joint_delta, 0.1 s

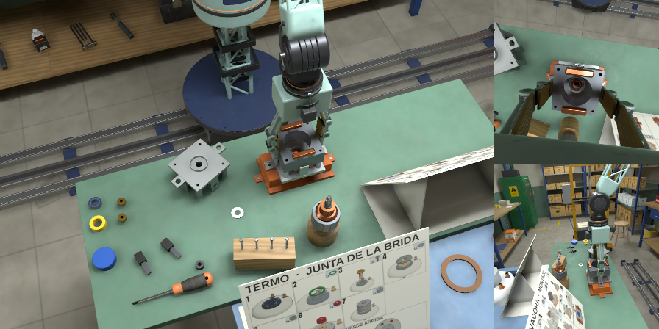R joints 4 47 104 0 29 -3, 806 -48 126, 0 0 -100, 0 100 0, 109. Torso joints 235. Base. Camera 1534 -377 1286, -52 14 -85, 30 95 -3

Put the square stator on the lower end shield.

R500501498500502500516 B500500500
